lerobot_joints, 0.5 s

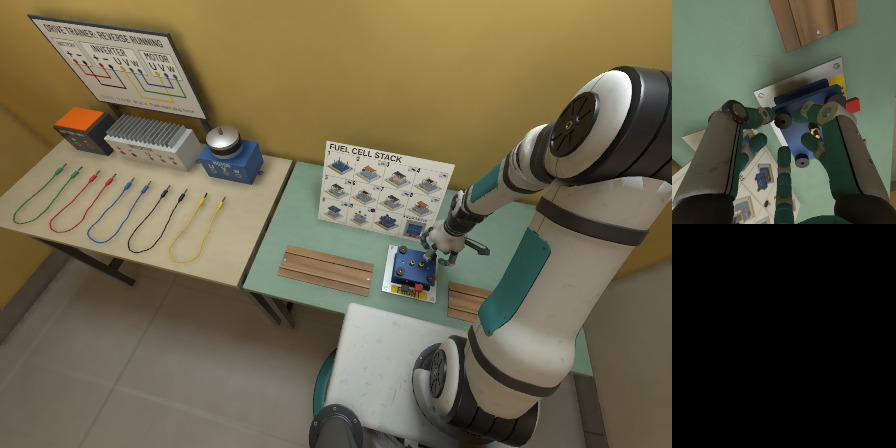R joints 2 28 131 1 21 -108, 443 -13 125, 0 0 -100, -26 97 0, 45, tips 0 -31 147, 29 -10 146, 18 24 146, -17 25 146, -29 -9 146. Torso joints 839. Base. Camera 8 203 909, 50 13 -86, 25 -97 0
{"j1.pos": 2.2, "j2.pos": 27.8, "j3.pos": 131.0, "j4.pos": 0.8, "j5.pos": 21.0, "j6.pos": -107.8, "grip.pos": 28, "thumb_x.pos": 0.0, "thumb_y.pos": -30.7, "thumb_z.pos": 146.7, "index_x.pos": 28.8, "index_y.pos": -9.8, "index_z.pos": 146.4, "middle_x.pos": 18.4, "middle_y.pos": 24.3, "middle_z.pos": 146.5, "ring_x.pos": -17.5, "ring_y.pos": 24.5, "ring_z.pos": 146.2, "little_x.pos": -29.0, "little_y.pos": -9.4, "little_z.pos": 146.5, "t1.pos": 838.5, "forward.pos": 0.0, "left.pos": 0.0, "turn_left.pos": 0.0}

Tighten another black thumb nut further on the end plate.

{"j1.pos": 2.4, "j2.pos": 33.0, "j3.pos": 129.5, "j4.pos": 1.1, "j5.pos": 17.6, "j6.pos": -161.1, "grip.pos": 28, "thumb_x.pos": 0.0, "thumb_y.pos": -31.4, "thumb_z.pos": 146.2, "index_x.pos": 28.9, "index_y.pos": -9.8, "index_z.pos": 146.4, "middle_x.pos": 18.7, "middle_y.pos": 24.3, "middle_z.pos": 146.3, "ring_x.pos": -17.6, "ring_y.pos": 24.6, "ring_z.pos": 146.1, "little_x.pos": -29.0, "little_y.pos": -9.6, "little_z.pos": 146.3, "t1.pos": 838.5, "forward.pos": 0.0, "left.pos": 0.0, "turn_left.pos": 0.0}
